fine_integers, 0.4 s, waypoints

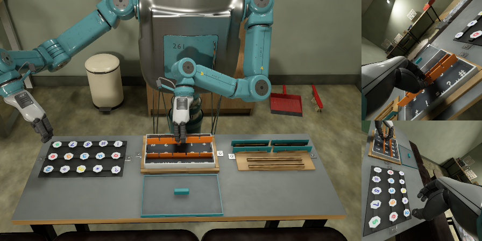R 520 -452 138, 0 0 -100, 71 71 0, 33, tips 15 23 125, 24 70 125, 7 70 125. L 454 -46 50, 14 2 -99, -99 4 -14, 0, tips 16 -44 123, 22 -56 124, 4 -55 126. Base. Camera 1209 -75 784, -75 3 -66, 3 100 1
52033,-45223,13778,12060,29008,-24,3256,1490,2279,12460,2359,7039,12515,654,7030,12521,45421,-4598,4985,-20971,21711,-1255,0,1567,-4363,12293,2151,-5567,12427,435,-5534,12598,0,0,0

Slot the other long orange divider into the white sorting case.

52015,-45236,13805,12061,29007,-26,3251,1529,2256,12436,2354,6979,12518,650,7003,12538,45352,-4731,4243,-21101,21785,-1482,0,1755,-5969,11573,2050,-4685,12113,490,-4889,12290,-9,9,2
